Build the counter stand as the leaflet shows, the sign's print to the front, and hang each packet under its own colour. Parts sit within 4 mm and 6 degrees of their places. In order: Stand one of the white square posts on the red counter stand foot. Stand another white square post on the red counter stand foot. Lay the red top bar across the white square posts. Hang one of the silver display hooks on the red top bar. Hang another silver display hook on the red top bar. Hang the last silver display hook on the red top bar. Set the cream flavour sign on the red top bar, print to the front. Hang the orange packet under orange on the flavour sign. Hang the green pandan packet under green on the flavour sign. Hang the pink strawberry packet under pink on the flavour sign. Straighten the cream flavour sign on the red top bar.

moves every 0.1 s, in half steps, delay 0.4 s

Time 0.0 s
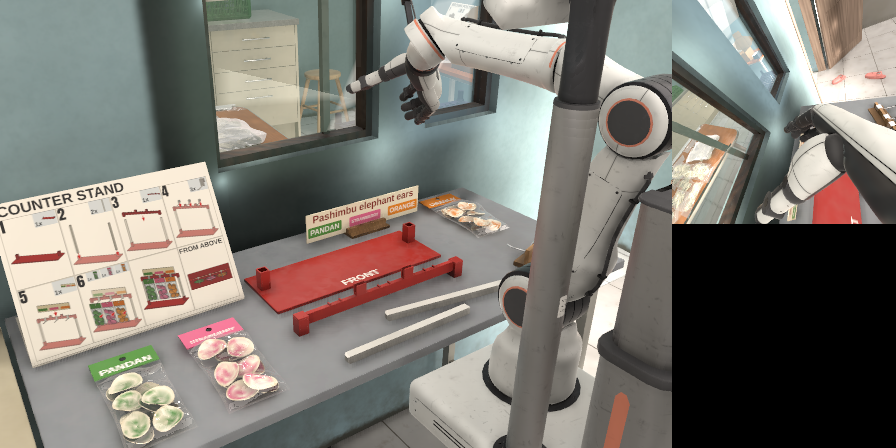C525 R524585597435552555575531559136t521485675i530648677m506649678r482650673l460647646e603558457

hold
B498502500
B493507500
B486514500
B478521500
B472527500
R501498496 B467533500
B462538500
B458542500
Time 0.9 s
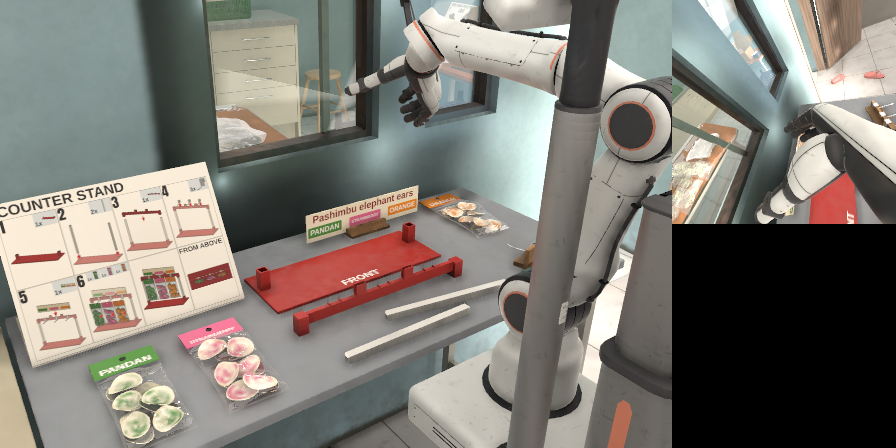C525 R522585591435552555575531559136t521485675i530648677m506649678r482650673l460647646e602558453

B455544500
B453546500
B453546500
B453546500
B453545500
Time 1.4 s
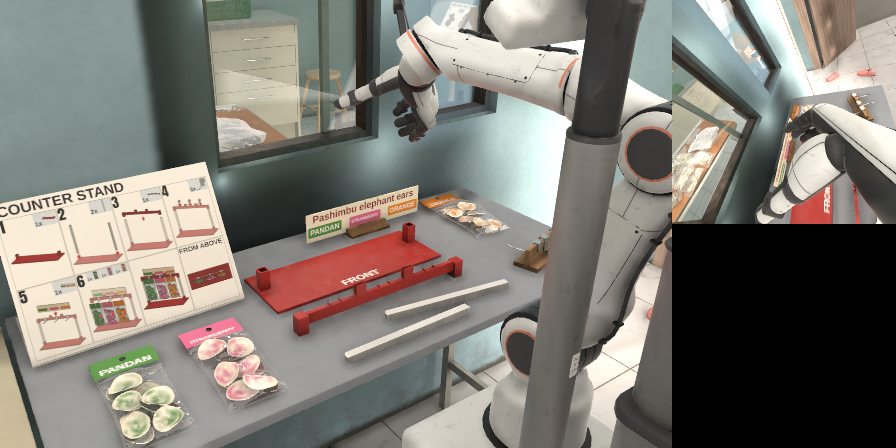C525 R517585563435552555575531559136t521485675i530648677m506649678r482650673l460647646e597558426

B457542500
B461539500
B465535500
B471529500
B477523500
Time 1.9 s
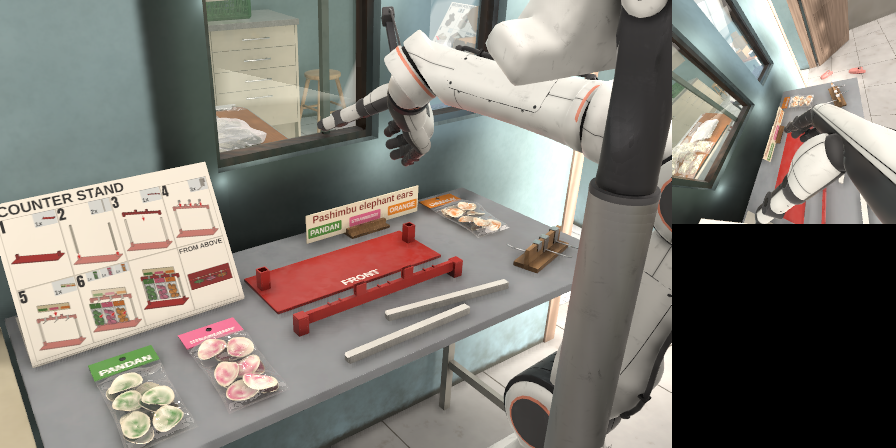C525 R510585527435552556575531559136t521484675i530648677m506649678r482650673l460647646e590558391

B483516500
B490509500
hold
hold
hold
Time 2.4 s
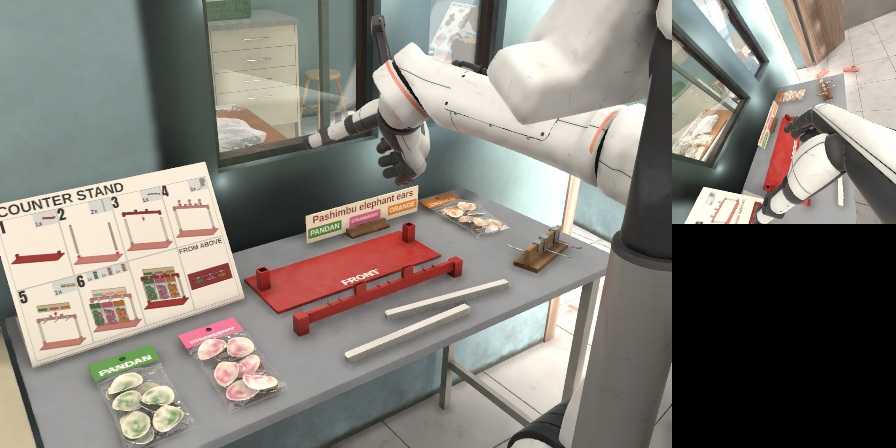C525 R505585504435552556575531559136t521484675i530648677m506649678r482650673l460647646e585558366

hold
hold
hold
Ri501500500r500493501l500499500
Ri502500500m501500500r500461498l502479508
Ri503500500m503500500r502417467l507436502
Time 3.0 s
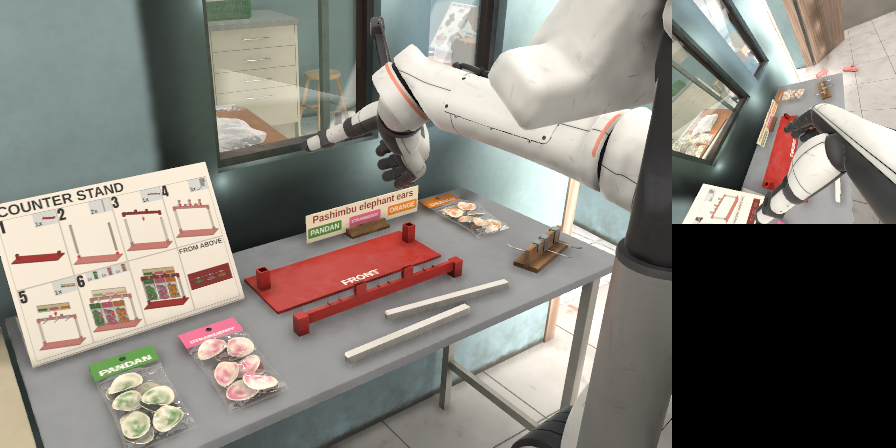C525 R505585503435552555575531559136t521484675i530648677m506649678r482650673l460647646e584558363

Rr503420431l510413467
Rm502500500r503456428l507437435
Rr501491463l502478442
Rr501500492l500501471
Ri501500500r500500497l501501493
R501504504499498498500t500504501i501493501m500496500r500501495l501500497
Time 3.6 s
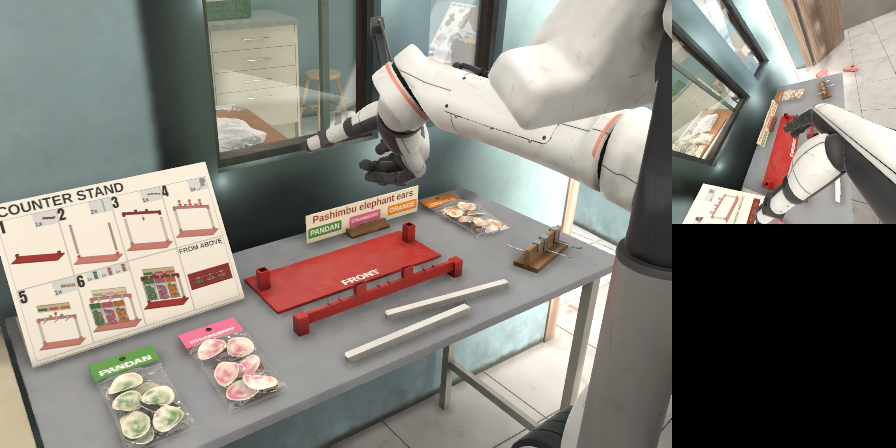C525 R505585503435552555575531559136t521484675i533648677m508649678r485558620l469562630e584558363

R500512513498492492500t500510501i500487501m500490500r500501495
R500522521495486485500t500511501i500486500m500488500
R500530527493480479500t500513500i500489500m500488500
R503536528493476477500t500512500i500488500m500488500
R506540525493474477500t500512500i500487500m500488500
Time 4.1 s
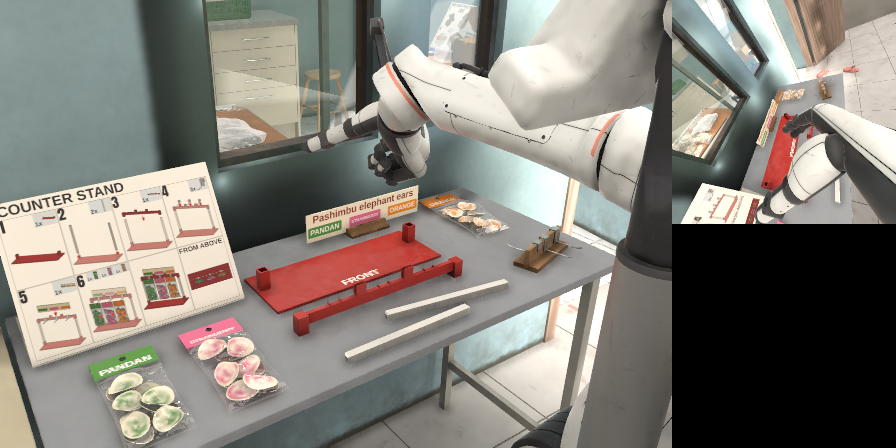C525 R505586503435553554574530560136t521487676i534643678m509647678r486557595l470555585e584558363

R510538520495472478500t500513500i500488500m500488500
R513540515497472478500t500512500i500488500m500488500
R516542510500472479500t500511500i500488500m500488500
R519542507502472480500t500510500i500488500m500488500
R520542504502470480500t500510500i500488500m500488500
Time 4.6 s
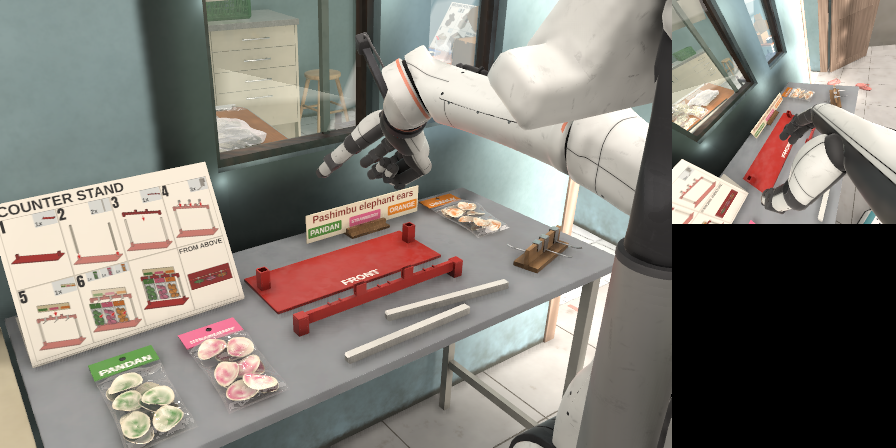C525 R505596509437569536565521573095t522507677i534621678m509626678r486557594l470555584e577556368

R519542500502470480500t500509500i500488500m500488500
R519542500504472480500t500509500i500488500m500488500
R521542500505472482500t500510500i500495500m500488500
R520544498503472482500t500510500i500496500m500495500
R518542498505472482500t500505500i500499500
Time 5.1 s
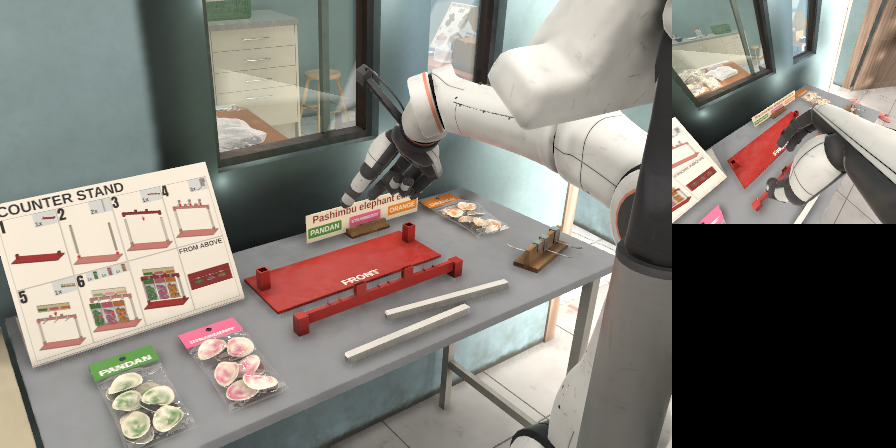C525 R510609510444581518544510589058t522525677i534602678m509606678r486557594l470555584e573555371

R518542498505472482500t500504499i500495499m500496499r500500499l500500499
R518542498503474484500t499500500i500499500m500499500r500501500l501500500
R518542498505472484500t500501500r500501500
R518542498505472484500t501510498i499496499m500496499r500500498l500500499
R518544498505472484500t500503500i500501500m500499500r500499500l500500501
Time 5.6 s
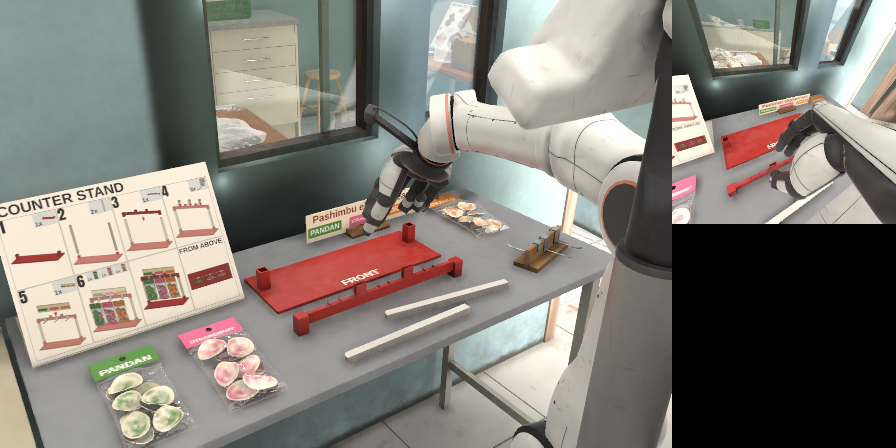C525 R516622510457590507519501598035t522537677i534592678m509595678r486557594l470555584e571555373

R518544496505472484500t500505499i500498499m500497499r500500499l500500499
R520544496505472484500t499497502i501503501m500502501r500500501l500500501
R520546496505472484500t500498501
R518546496505472484500
R518544496505472484500i500501500
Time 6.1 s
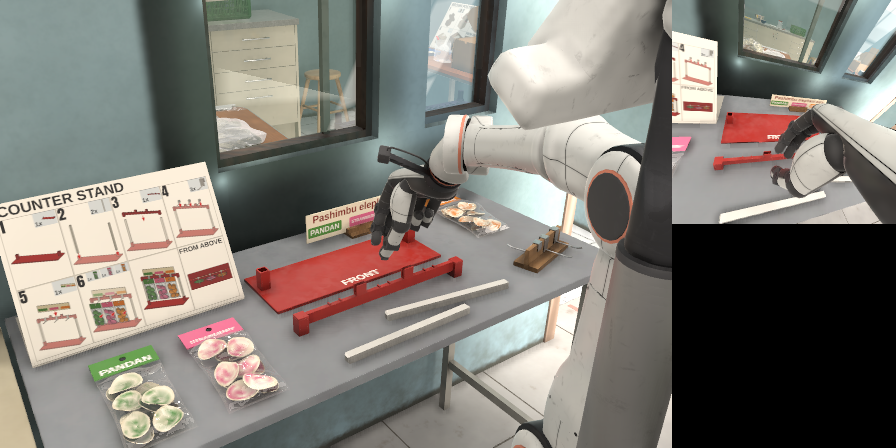C525 R521634509471596501491496600026t522543676i533590678m509591677r486557593l470555584e569554376

R520546496506470486500
R520546496506470486500
R518540496505474488500
R513532496503480491500
R510520497504488492500
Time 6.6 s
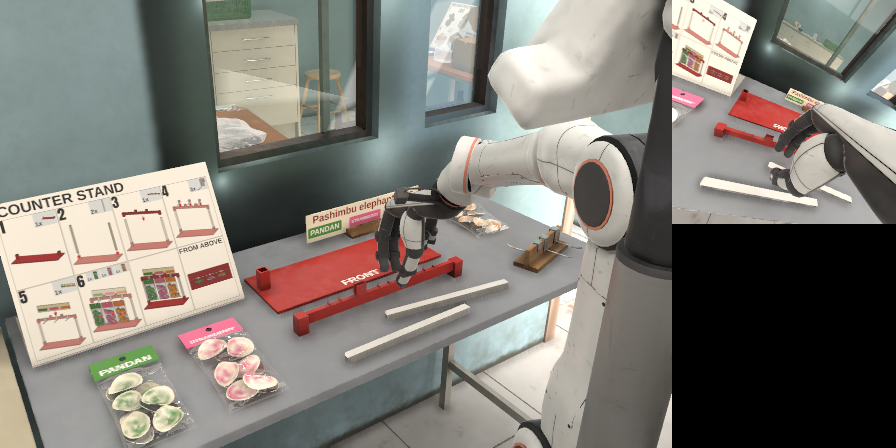C525 R527647508487599499463495593030t522541677i534592678m509592678r486557594l469556585e567554381

R504508499
hold
hold
hold
hold
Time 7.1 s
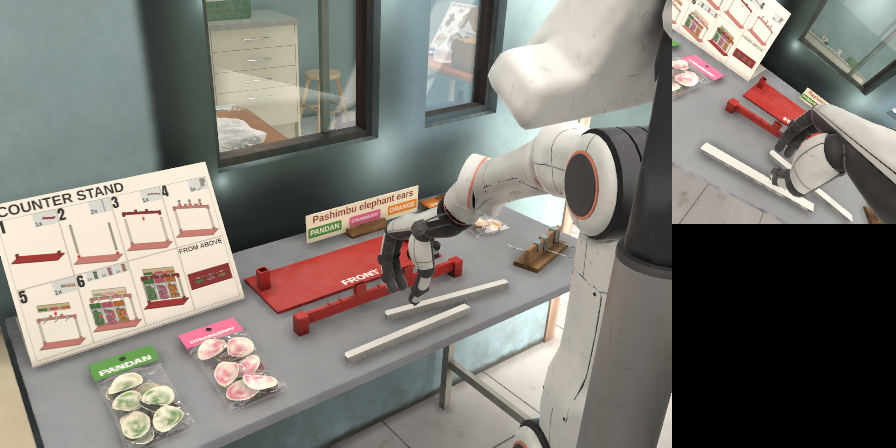C525 R531656507496600502446497584030t522541677i534592678m509592678r486557594l469556585e567554386

R508518493498498501500
R517540486
R516552484
R511554488
R508554493
R504550499
R500538500
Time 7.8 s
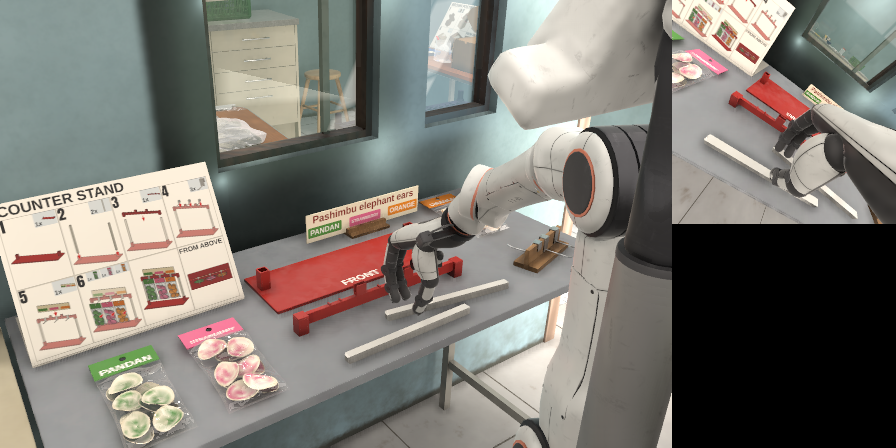C525 R533662505496600501445497584030t522541677i534592678m509592678r486557594l469556585e567554387

R499530498
R501516497
hold
Rt499499500
hold
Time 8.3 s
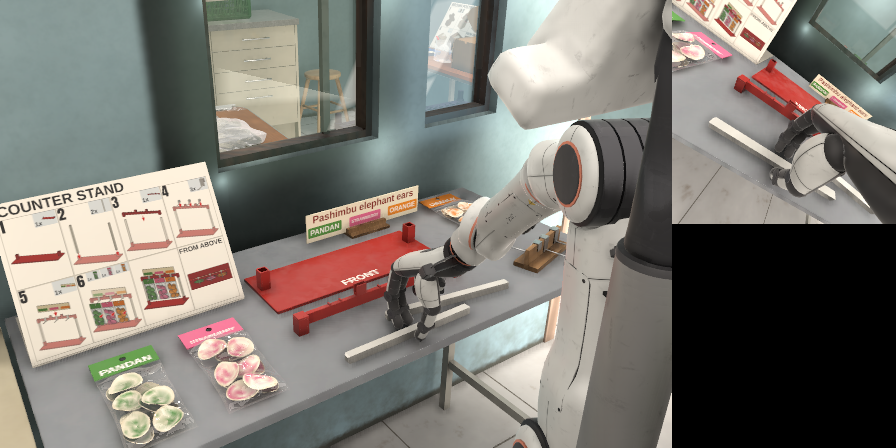C525 R534675504496600500445497584030t522541677i534592678m509592678r486557594l469556585e566554393

Rt499501501i500497500m500497500
R497504499t499503501i500495500m500495500
R497502499i500495500m500494500
Rt499506500i500494500m500494500
Rt500507499i500494500m500494500
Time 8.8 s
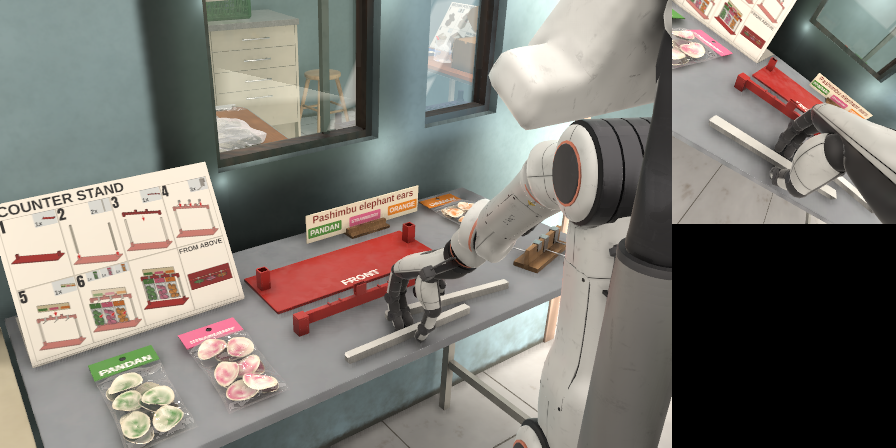C525 R535675504496600500445498584029t522542676i534592678m509592678r486557594l469556585e566554394

Rt500508499i500494500m500494500
Rt500507500i500494500m500494500
Rt500502499i500498499m500499499
Rt500510497i499496498m500496497r500500498l501500499
R500500500t501518494i498492497m500493496r500500496l501501496
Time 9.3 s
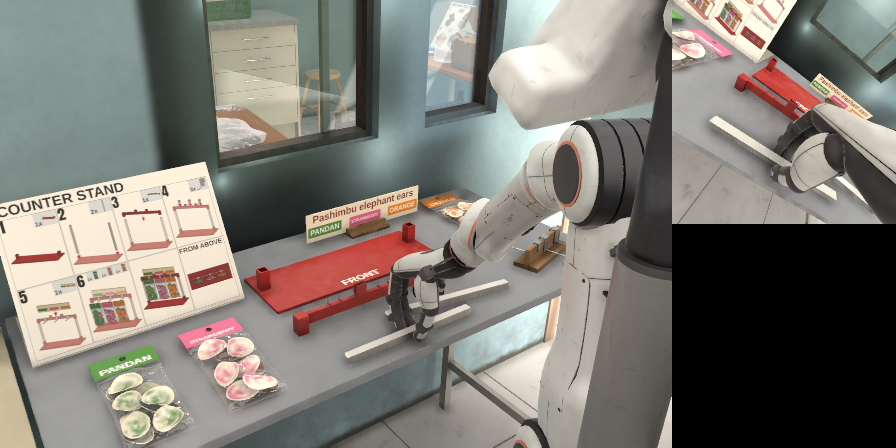C525 R535675504496600500445498584015t522546677i534583678m509583678r486557594l469556585e566554394

R500478500t502524492i497489496m499490495r500500496
R499452503502500499500r500500496l501501496
R501432508504498492500i498489496m499489495r500500496l501501497
R500430519506498487500r500500496l501501497
R499428538509498482500r500501496l500501497
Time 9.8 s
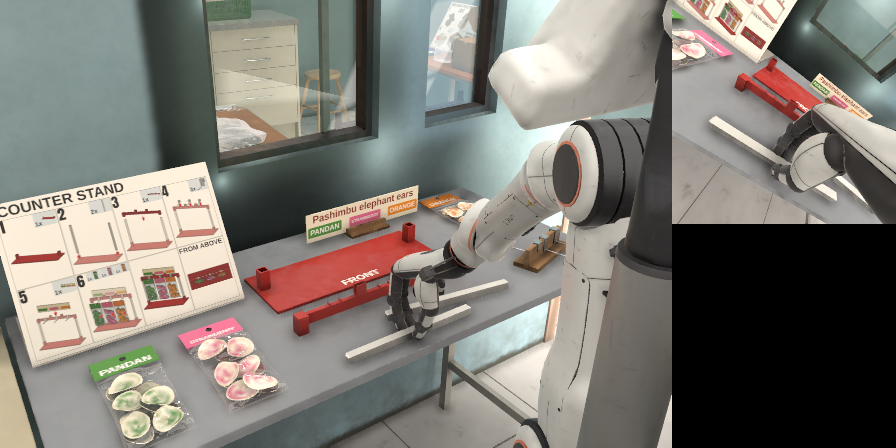C525 R535675504496600500445498584011t521549677i534581678m509581678r486557591l470556582e566554394

R499432549510496480500r500501496l500501497
R499436557512496477500
R499438561514498477500r499501496l500501497
R499442563515500476500
R500446565515500476500
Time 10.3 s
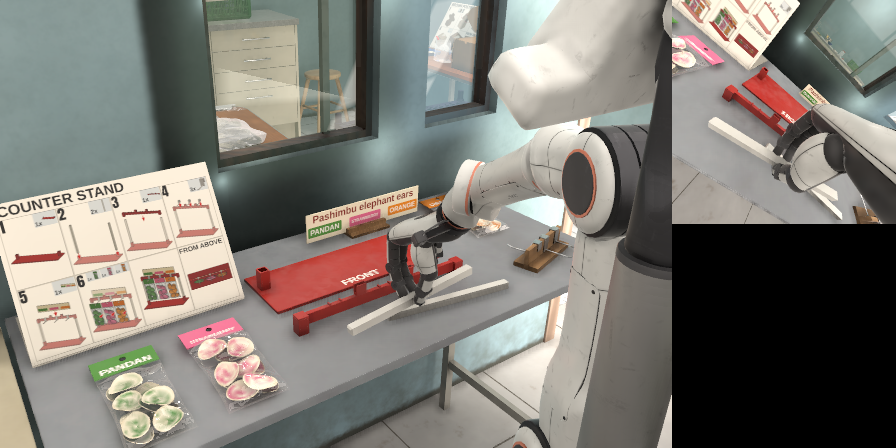C525 R535657511506600506444498583010t521549676i534581678m509581677r486557585l470558577e566554387

R498450566515500476500r500502499l500500499
R498452568517500474500
R498456568519500473500
R496462566519500473500r499502499
R497472564519500473500
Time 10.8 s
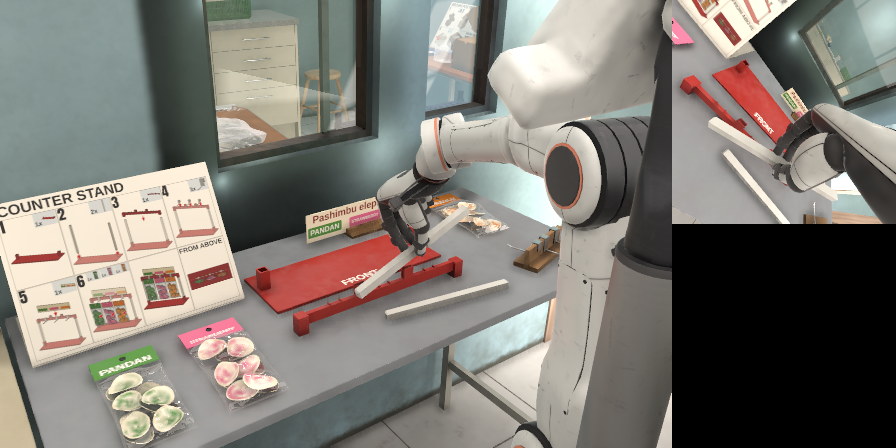C525 R536641529528594518443501582010t521549676i534581678m509581677r486558581l469559573e565554394

R498478566519498473500
R497484564519498473500
R497488564521500472500
R499494561520500471500
R499496561520498471500
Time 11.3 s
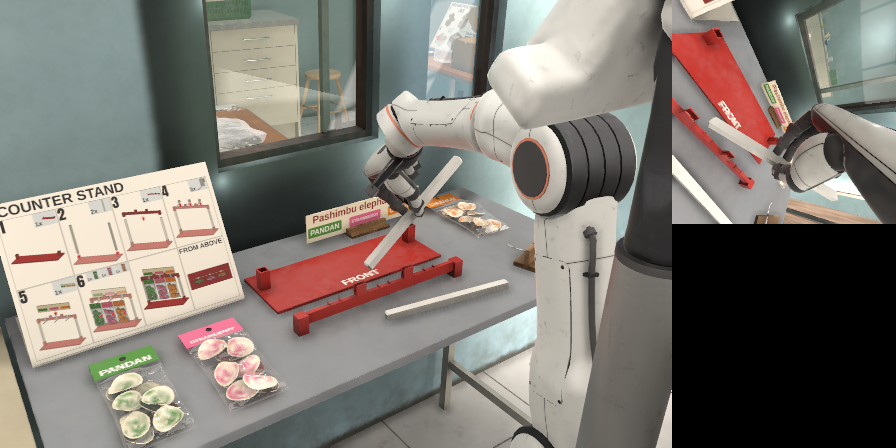C525 R537630549550581531444503583010t521549676i534581678m509581677r485561580l469559573e560556406

R499498561520498471500
R500500561520498471500
R500502561522496470500
R502502560522496470500
R503504562524496469500
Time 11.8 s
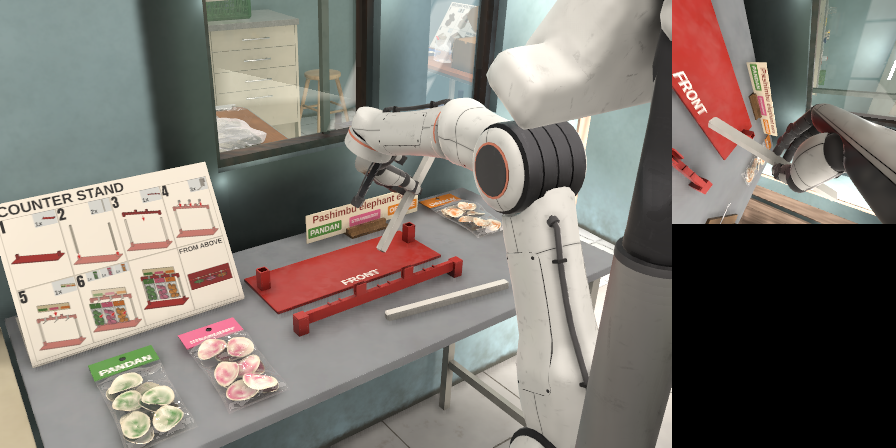C525 R537627567569559542445504583010t521549676i534581678m509581677r485561580l469559573e553561419

R503506562524496469500
R505508561523496472500
R506508559523496472500
R506508546517496476500
R506506532514496483500
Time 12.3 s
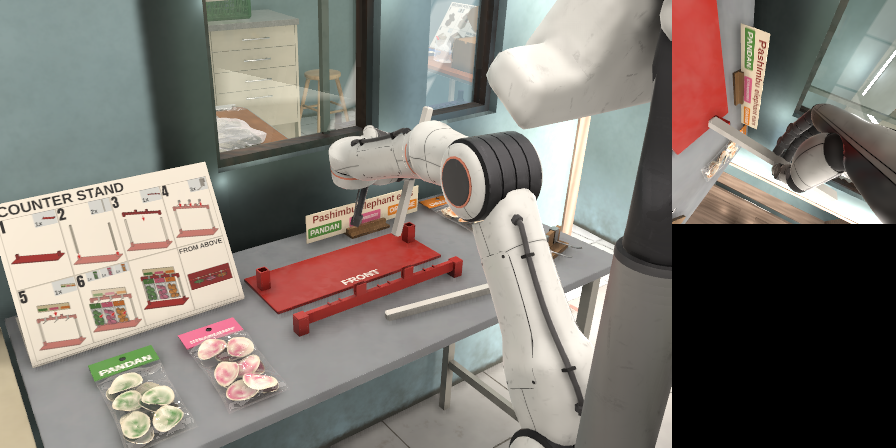C525 R538626586580529552445503583010t521549676i534581678m509581677r485561580l469559573e546570433

R507500515510498491500
hold
hold
hold
hold
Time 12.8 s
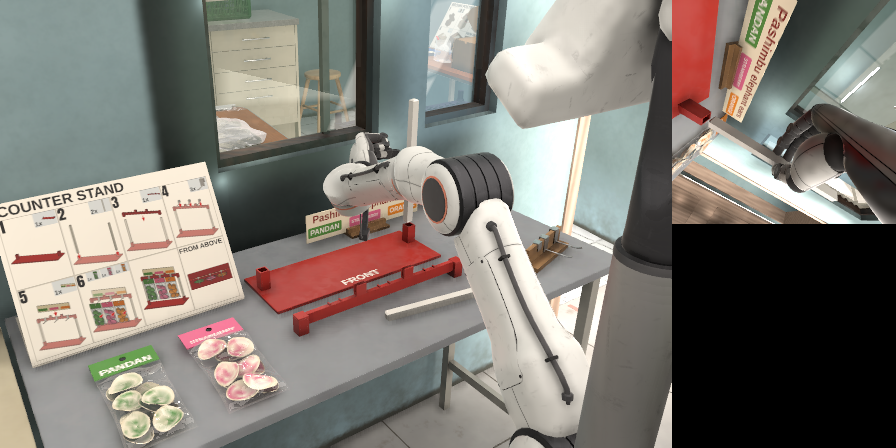C525 R539626599582505557443501582010t521549676i534581678m509581677r485561580l469559573e542581445

hold
hold
R503496497i497488496m500490496
hold
R501498497
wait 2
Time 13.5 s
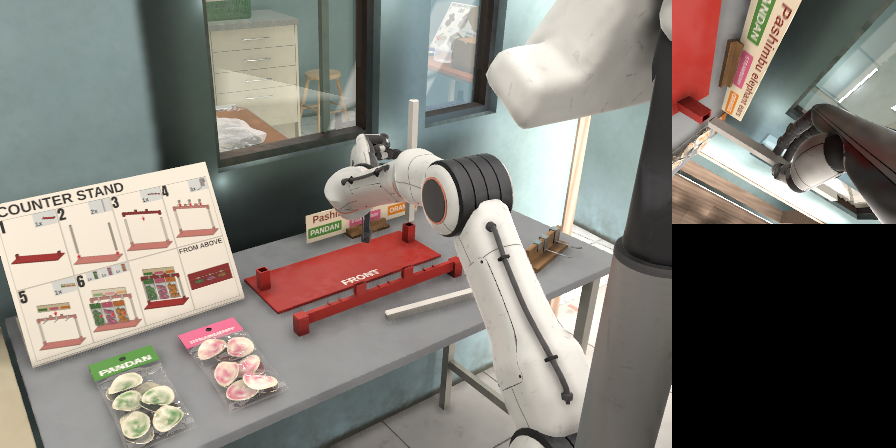C525 R539626599582503557443501582010t521549676i534581678m509581677r485561580l469559573e542582446

R499502498500498500500
R500508500501494502500
R502514499
R502516499
R501522497
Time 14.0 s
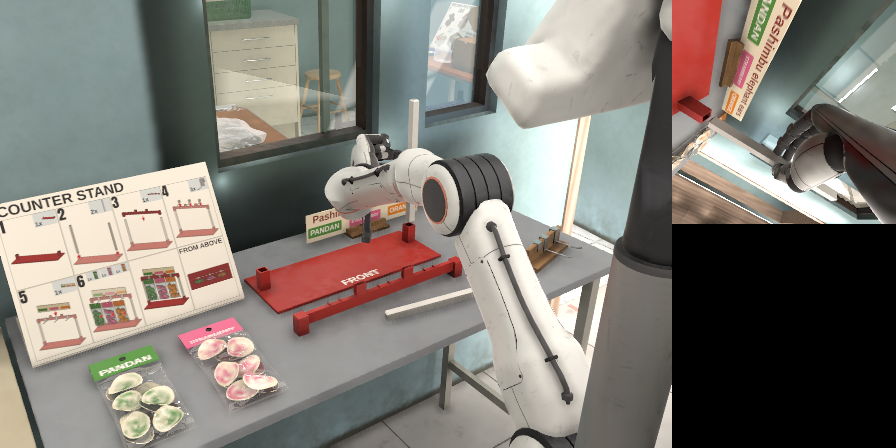C525 R539626599582503557443501582010t521549676i533581678m509581678r485561580l469559573e542581445

R501524497
R501530497
R501532497
R501532497
R501528497
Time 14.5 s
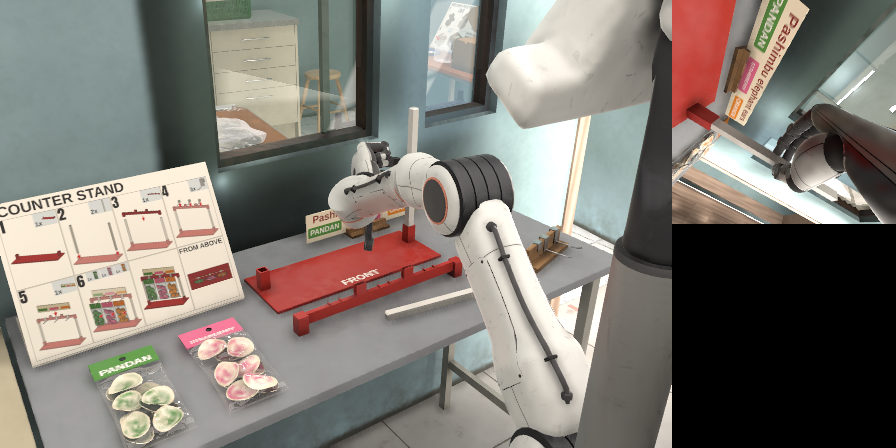C525 R539632599581504559441501581010t521549676i533581678m509581678r485561580l469559573e542582446

R499518498
hold
hold
hold
Rt502511497i499494498m499495498
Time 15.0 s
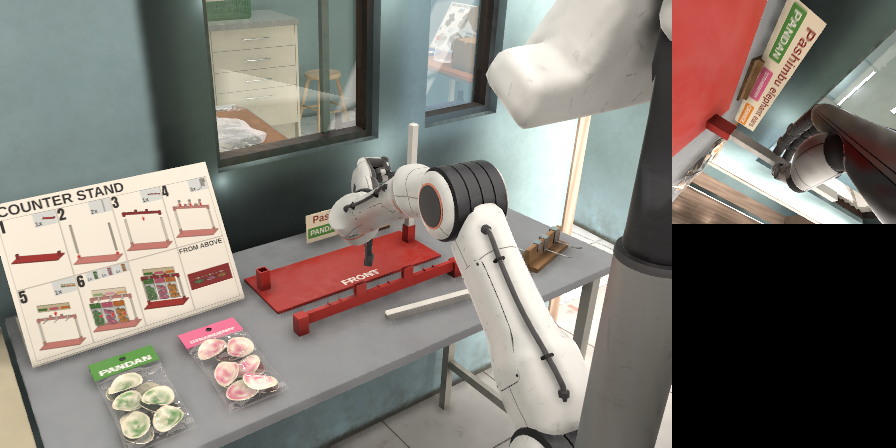C525 R539640599580504559441501581010t521549676i533581678m509581678r485561580l469559573e541585449

Rt501500500i500499500m500499500
Rt500499500i500501500m500501500
Rt500499500i500502500m500502500
Rt500499500i500502500m500503500
Rt500498500i500503500m500503500
R502498499t500494500i500508500m500508500r500497504l501498503
Rt500496500r501496505l501496505
Rm500504500r500498508l501498507
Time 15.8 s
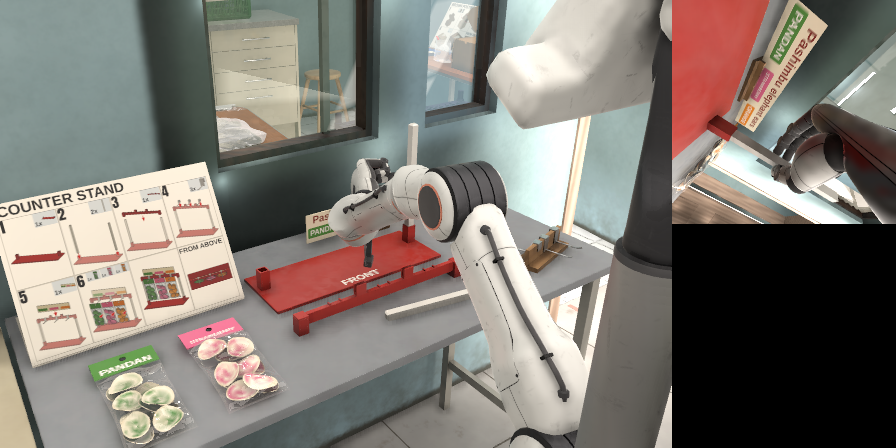C525 R539641599581504559441501581015t521547677i533583678m509583678r485561580l469559573e541585449

Rr500499506l501499505
hold
Rr500500503l501500502
Rr500500503l500500502
Rr500500503l500500503
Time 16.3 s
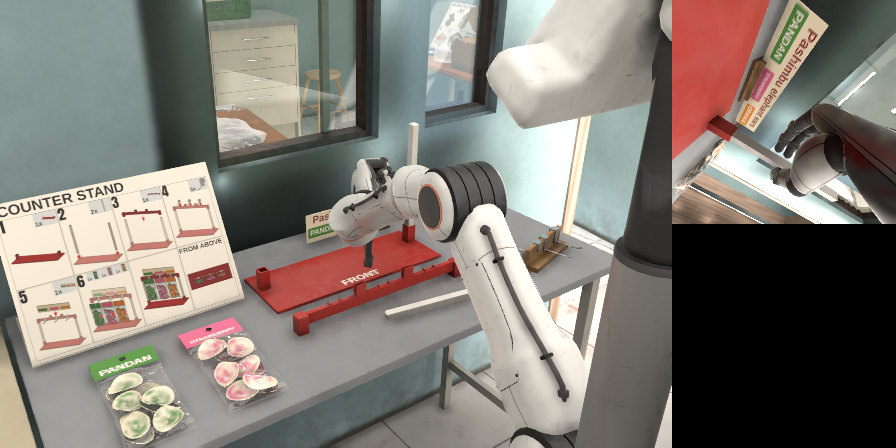C525 R539641599581504559441501581028t521542677i533591679m509591678r486558587l469556579e541585449

Rr500500503
Rl501500502
R498498494t501499500i500501500m500502500
R482498485
R466496473
R460494467499500503500
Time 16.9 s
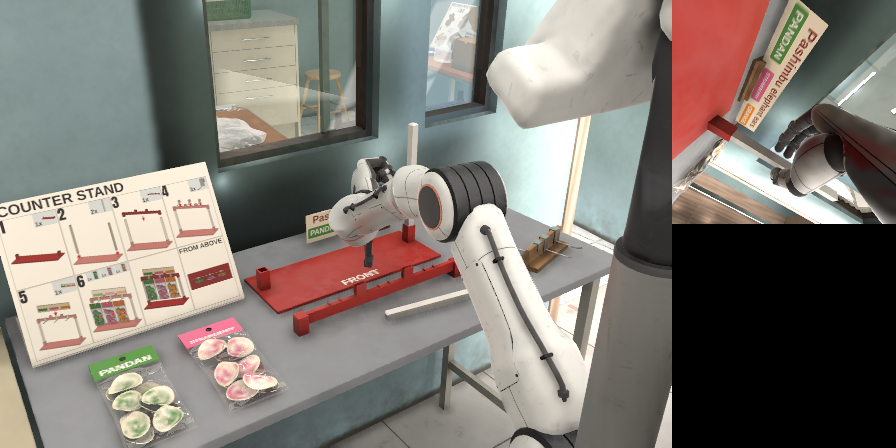C525 R539641599581504559441501581028t521542677i533591679m509591678r486557593l469556584e541585449

R464494465494502506500
R474494464486504515500
R486496462480506523500
R500496460477506526500
R508498460476506529500
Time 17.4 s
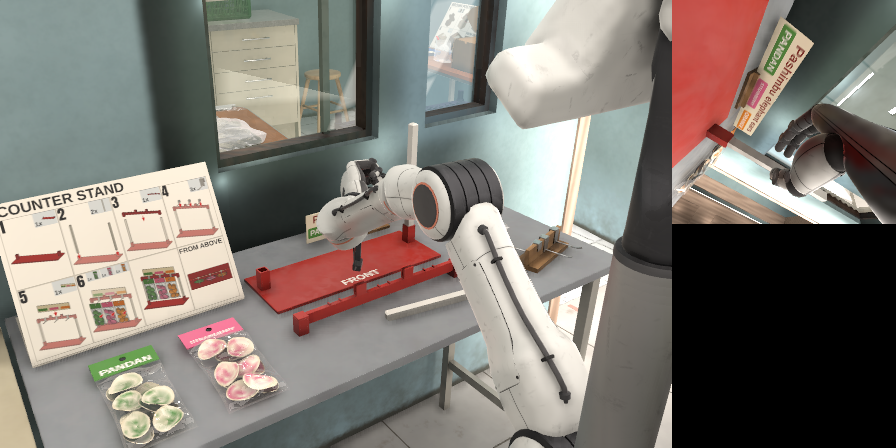C525 R532641594580506559440501580030t522541677i534592679m509592678r486557593l470555584e539583446

R517498461477506528500
R523500461477506528500
R525502460477506528500
R528502462477506528500
R528504464480506529500
